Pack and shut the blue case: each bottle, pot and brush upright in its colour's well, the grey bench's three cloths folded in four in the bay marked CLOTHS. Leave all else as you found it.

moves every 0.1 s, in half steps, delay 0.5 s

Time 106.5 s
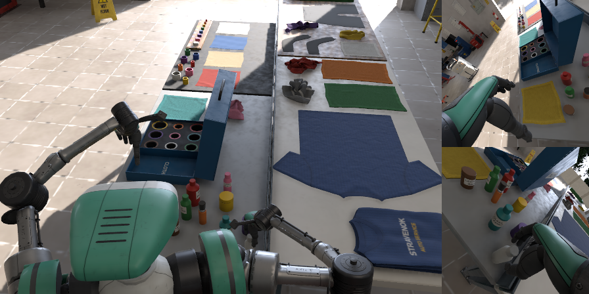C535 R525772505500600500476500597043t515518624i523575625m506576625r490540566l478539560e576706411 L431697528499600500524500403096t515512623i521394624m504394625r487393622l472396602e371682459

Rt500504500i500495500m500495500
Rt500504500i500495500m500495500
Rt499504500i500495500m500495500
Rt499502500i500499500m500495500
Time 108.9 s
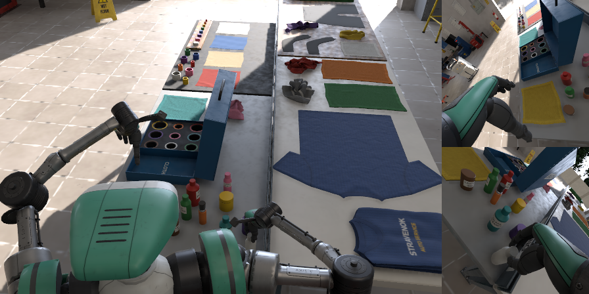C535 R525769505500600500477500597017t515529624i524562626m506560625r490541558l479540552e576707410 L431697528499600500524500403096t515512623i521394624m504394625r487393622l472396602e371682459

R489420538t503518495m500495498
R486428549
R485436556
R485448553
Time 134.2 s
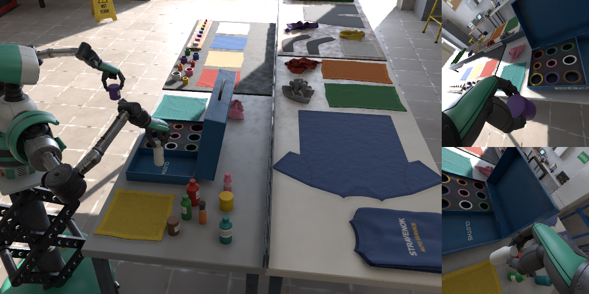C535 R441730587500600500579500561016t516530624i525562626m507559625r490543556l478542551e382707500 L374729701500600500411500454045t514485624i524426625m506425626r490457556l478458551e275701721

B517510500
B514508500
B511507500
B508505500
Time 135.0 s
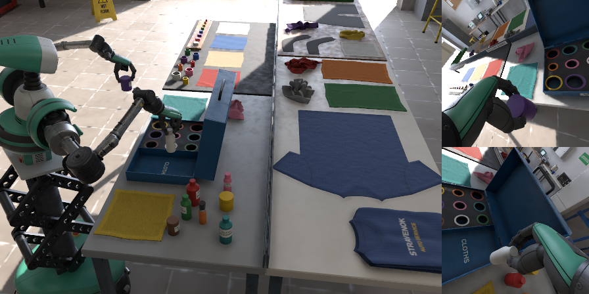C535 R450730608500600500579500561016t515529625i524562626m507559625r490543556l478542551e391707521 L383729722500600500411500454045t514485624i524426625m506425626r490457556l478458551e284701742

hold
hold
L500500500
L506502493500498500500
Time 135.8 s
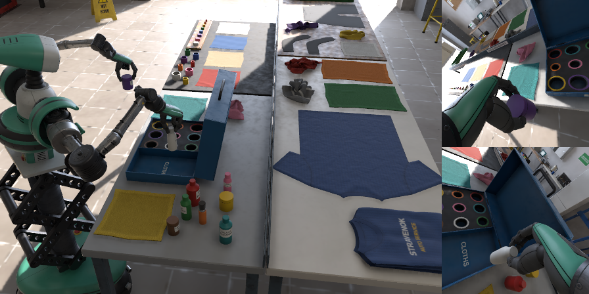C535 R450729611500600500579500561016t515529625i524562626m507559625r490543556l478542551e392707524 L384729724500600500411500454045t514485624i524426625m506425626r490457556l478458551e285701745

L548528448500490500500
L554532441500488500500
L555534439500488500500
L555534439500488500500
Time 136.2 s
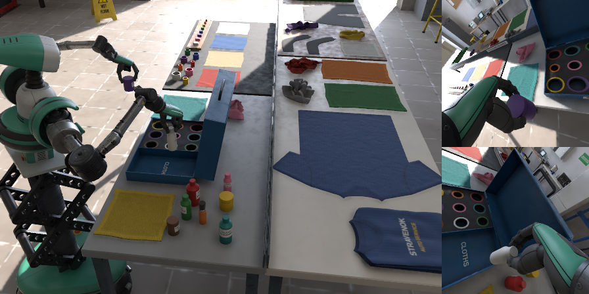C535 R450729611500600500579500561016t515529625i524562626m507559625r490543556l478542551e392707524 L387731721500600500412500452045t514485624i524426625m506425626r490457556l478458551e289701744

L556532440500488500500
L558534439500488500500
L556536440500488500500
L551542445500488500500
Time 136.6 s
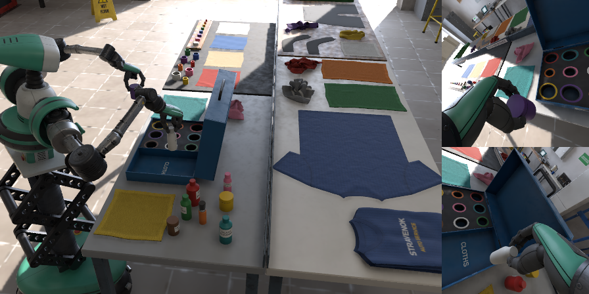C535 R450729611500600500579500561016t515529625i524562626m507559625r490543556l478542551e392707524 L397737711500600500416500445045t514485624i524426625m506425626r490457556l478458551e303702742

L545550450501488497500t502479497i498512498
L528562467501492497500
L515566484
L505560496500500500500
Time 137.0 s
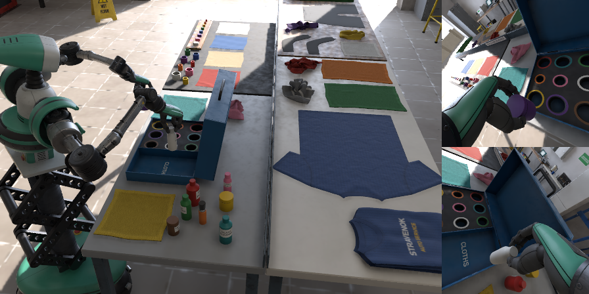C535 R450729611500600500579500561016t515529625i524562626m507559625r490543556l478542551e392707524 L409745698500600500422500438045t514485624i524426625m506425626r490457556l478458551e321703734

L499548498
L497534499
Rt503517495 L498522501
L498510501
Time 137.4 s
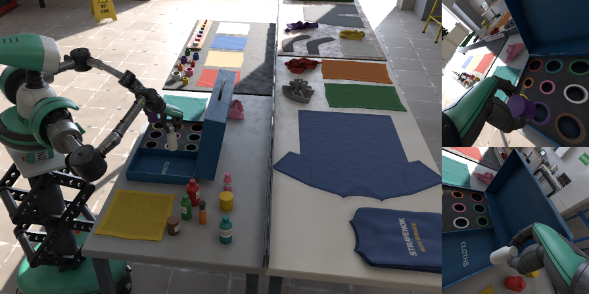C535 R451730611500600500579500561016t515529625i524562626m507559625r490543556l478542551e392707524 L419756687500600500427500432045t515485625i523426626m506426625r490457555l478458551e333707725

hold
L500498500
hold
hold
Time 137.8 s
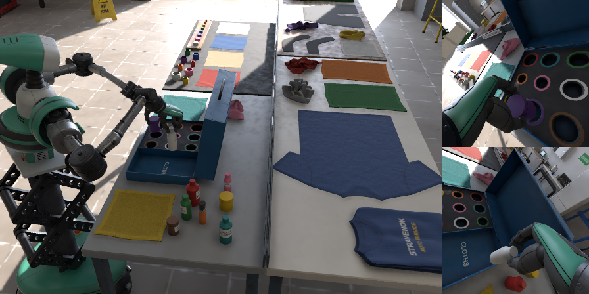C535 R451729611500600500579500561016t515529625i524562626m507559625r490543556l478542551e392707524 L419767687500600500427500432045t515485625i523426626m506426625r490457555l478458551e334712724

L499504498
L498510501502500499500
L498512501503500496500
L500512500503500496500
L499514498504500498500
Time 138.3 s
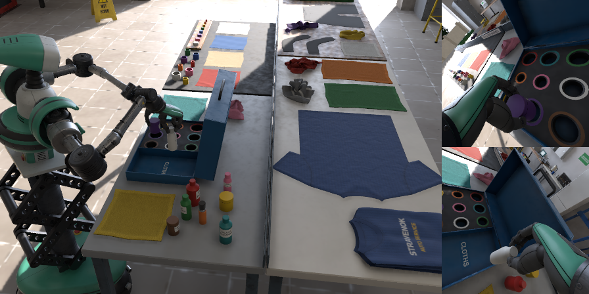C535 R451729611500600500579500561016t515529625i524562626m507559625r490543556l478542551e392707524 L419768687500600500427500432045t515485625i523426626m506426625r490457555l478458551e334713724

L499514498
L500512500
L498512501
L498514501
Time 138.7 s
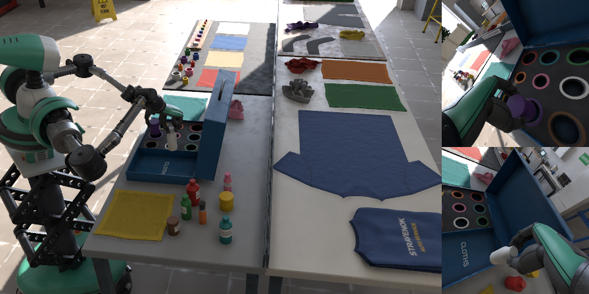C535 R451729611500600500579500561016t515529625i524562626m507559625r490543556l478542551e392707524 L419771687501600501427502432045t515485625i523426626m506426625r490457555l478458551e334713724

L498514501
L500512500
L500512500
L500514500
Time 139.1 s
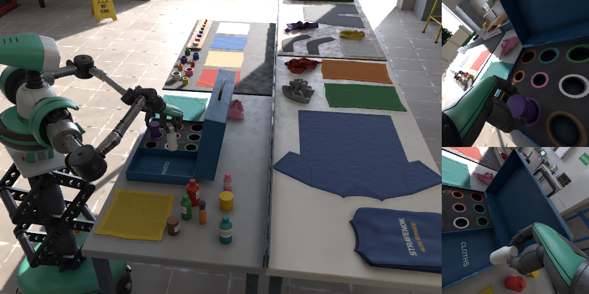C535 R451729611500600500579500561016t515529625i524562626m507559625r490543556l478542551e392707524 L419774687502600503427503432045t515485625i523426626m506426625r490457555l478458551e335715723

L500514500
L499514498
L497512499
L498512501
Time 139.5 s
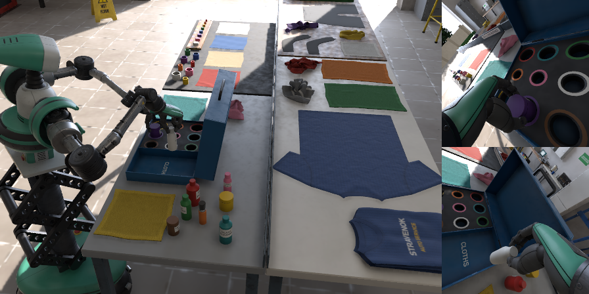C535 R451729611500600500579500561016t515529625i524562626m507559625r490543556l478542551e392707524 L419777687502600503427503432045t515485625i523426626m506426625r490457555l478458551e335716723

L500510500
L500506500
hold
hold
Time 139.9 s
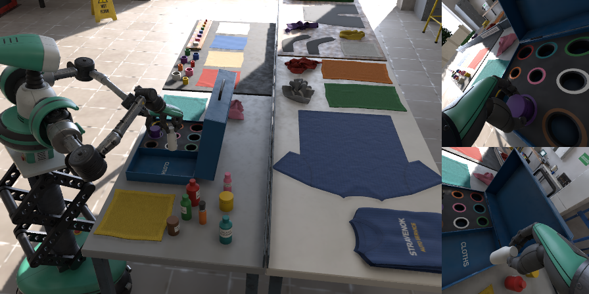C535 R451729611500600500579500561016t515529625i524562626m507559625r490543556l478542551e392707524 L419780687502600503427503432045t515485625i523426626m506426625r490457555l478458551e335717723

Lt501484497i499509498m500507498
L497502499t500494500i500503500m500503500
L497500499t500501500i500499500m500499500
Lt500501500i500499500m500499500
Lt500502500i500498500m500498500
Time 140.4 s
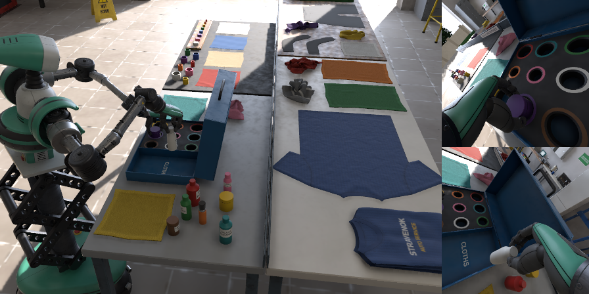C535 R450729611500600500579500561016t515529625i524562626m507559625r490543556l478542551e392707524 L419782687502600503427503432045t514485625i523426626m506426625r490457555l478458551e335718722

L500500500t500502500i500498500m500498500
Rt504517495 Lt500505500i500493500m500494500r500501501l500501501
Lt501508500i500489500m500490500r500501502
Lt501505500r500501505l501502505
Lr500501504l501501504
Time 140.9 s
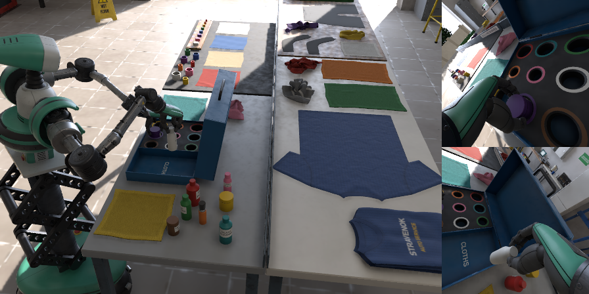C535 R451729611500600500579500561016t515529625i524562626m507559625r490543556l478542551e392707524 L419782687502600503427503432049t514487625i523424626m506423626r490457555l478458551e335718723

Lr500501507l501502504
R498500505 L500490500l500500504
R497500512 L500480500r500501505l500500504
R495502518 L498472501r500500502
R495502522 L498466501r500500501
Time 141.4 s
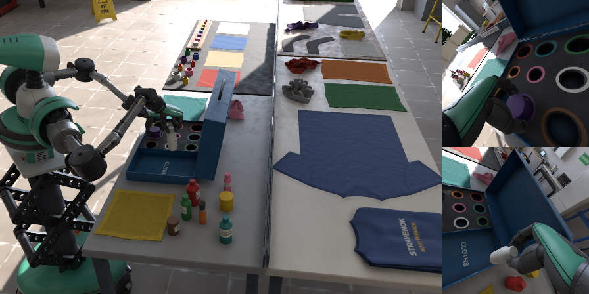C535 R451729611500600500579500561016t516529625i524562626m507558625r490543556l478542551e392707524 L419782687502600503427503432065t515494625i523414626m506414626r490458558l478460553e335718722

R496504529 L500452500
R496504533 L499440503
R493506541499500498500 L496432515500502500500
R490506549 L492428530500506500500
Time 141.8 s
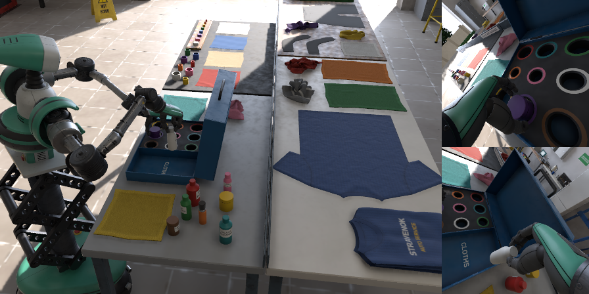C535 R450730612500600500579500561016t516529625i524562626m507558625r490543556l478542551e393707524 L419780687502600503427503432067t515494625i523412626m506413626r490460565l478461558e335717723

R489508556 L485442553498514501500
R487508561 L481460571498522501500
R489510565497498499500 L477474582498526501500
R490510567 L476482584500526500500
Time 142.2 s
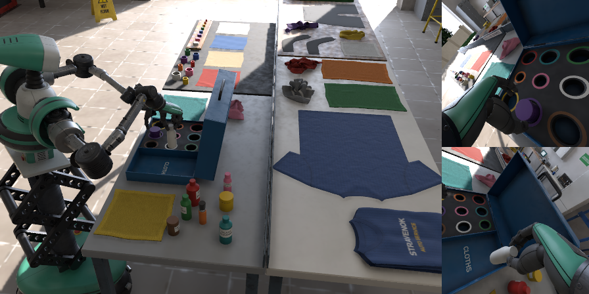C535 R449731618500600500579500561016t516529625i524562626m507558625r490543556l478542551e397707527 L419770687502600503427503432067t515494625i523412626m506413626r490460566l478461559e334713724

R490510567 L476486584500526500500
R486510564 L477486586501524502500
R488514563 L477484586499524503500
R489522561499500498500e527498552 L476484584498524501500
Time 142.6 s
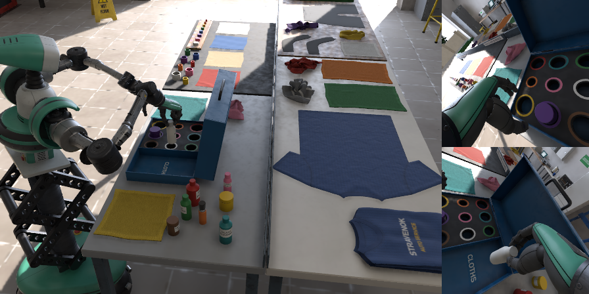C535 R447733629501600499579500561016t516529625i524562626m507558625r490543556l478542551e404707535 L417758697502600502420503440067t515494625i523412626m506413626r490460566l478461559e326707731

R489532556 L476484584500524500500
R490540549 L474486585500524500500
R493548537 L476486584500524500500
R495550527 L476486584500524500500
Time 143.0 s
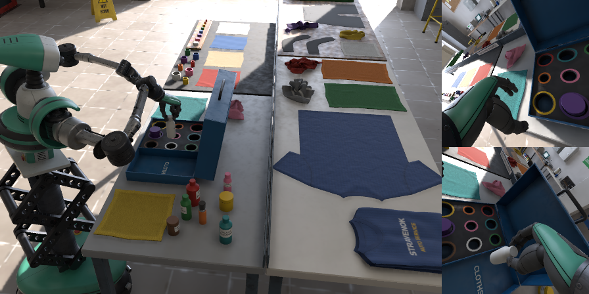C535 R445735644501600498579500561016t516529625i524562626m507558625r490543556l478542551e413708546 L412754716501600502410502456067t515494625i523412626m506413626r490460566l478461559e311706740

R496546520 L477486577500524500500
R496538515 L483490557500518500500e487494502
R498520510 L493494528e496488500
R498508501
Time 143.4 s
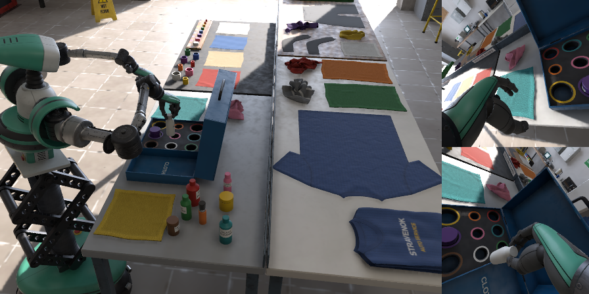C535 R443742656502600497579500561016t516529625i524562626m507558625r490543556l478542551e418709557 L407751734501600501404501473067t515494625i523412626m506413626r490460566l478461559e299707743

R499500498 L499500498
hold
hold
Rt502517495m500498500
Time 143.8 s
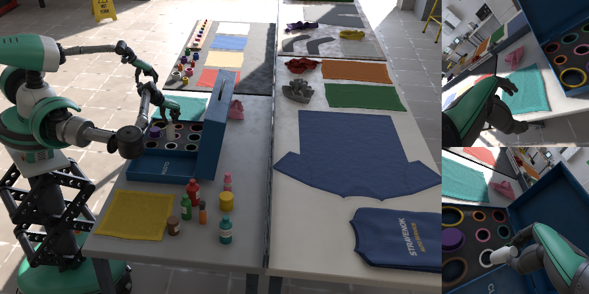C535 R442752661502600498579500562016t516529625i524562626m507558625r490543556l478542551e419712560 L402749750501600500401501489067t515494625i523412626m506413626r490460566l478461559e294707744

hold
hold
hold
R498506501499500498500
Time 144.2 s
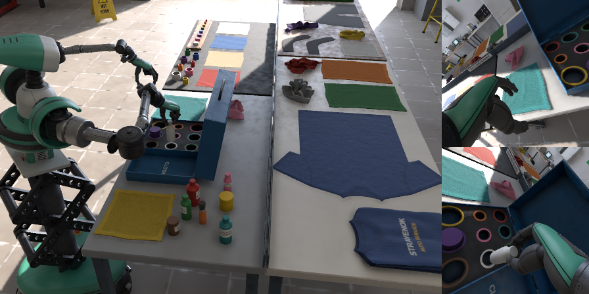C535 R442753661502600498579500562016t516529625i524562626m507558625r490543556l478542551e419712561 L402748751501600500401501489067t515494625i523412626m506413626r490460566l478461559e294706744

R497514504
R495520504499500498500
R497522504499500498500
R497524504499500498500
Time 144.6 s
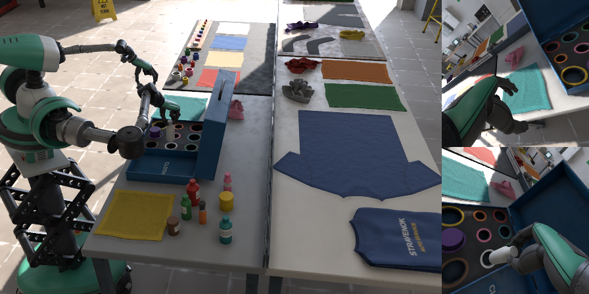C535 R442753661502600498579500562016t516529625i524562626m507559626r490543556l478542551e419712561 L402748751501600500401501489067t515494625i523412626m506413626r490460566l478461559e294706744

R497522504499500498500
R496518502499500498500
R498514501
R500514500
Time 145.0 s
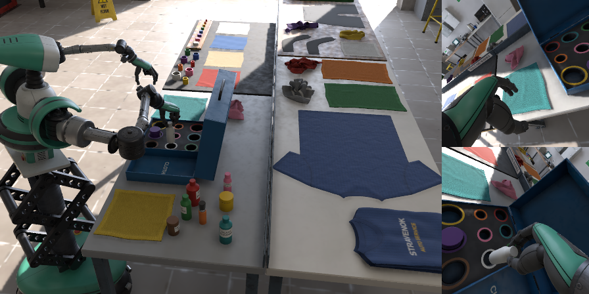C535 R442756662503600497579499561016t516529625i524562626m507559626r490543556l478542551e420713561 L402748751501600500401501489067t515494625i523412626m506413626r490460566l478461559e294706744

R500514500
R499514498m500497498
R500512500
R500512500
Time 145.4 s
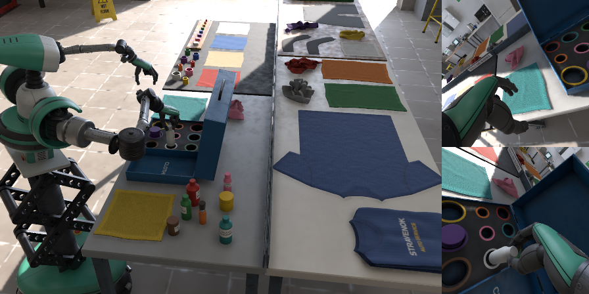C535 R441761663504600496579499562016t516529625i524562626m507559626r490543556l478542551e420715562 L402748751501600500401501489067t515494625i523412626m506413626r490460566l478461559e294706744

R498514501
R499514498
R499514498
R500512500
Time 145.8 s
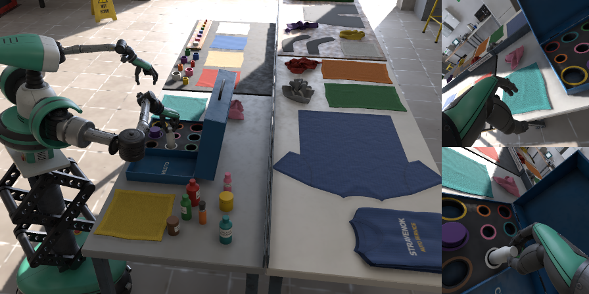C535 R441764663504600496579499562016t516529625i524562626m507559625r490543556l478542551e420716562 L402748751501600500401501489067t515494625i523412626m506413626r490460566l478461559e294706744

R500514500
R500514500
R499512498
R500506500
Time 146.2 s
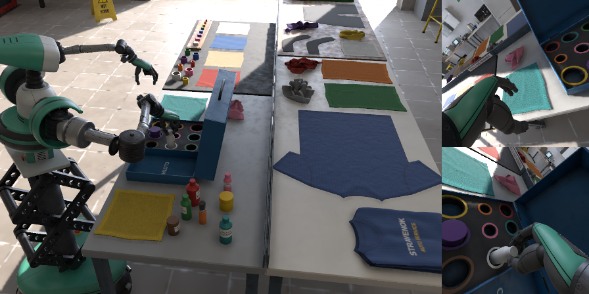C535 R441767663504600496579499562016t516529625i524562626m507559625r490543556l478542551e420717562 L402748751501600500401501489067t515494625i523412626m506413626r490460566l478461559e294706744

hold
hold
Rt502513496i498489496m500498499
R500498500t501504499i499496499m500499500
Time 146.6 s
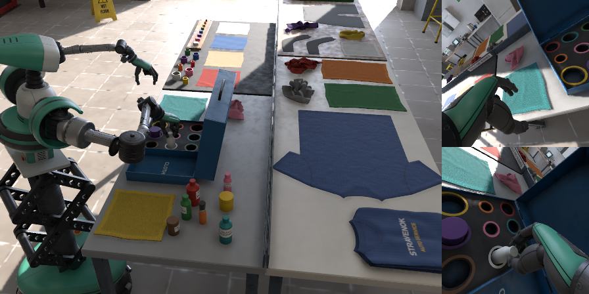C535 R441770663504600497579499562016t516529625i524562626m507559625r490543556l478542551e419718562 L402748751501600500401501489067t515494625i523412626m506413626r490460566l478461559e294706744

Rt500499500i500501500m500501500
Rt500499500
Rt500498500i500502500m500502500
Rt500498500i500502500m500503500
Rt500495500i499506500m500508500r500499501l500499501
Rt500491500i499510500m500513500r500500503
Rt500491500i499511499m500513500r500499504l500499504
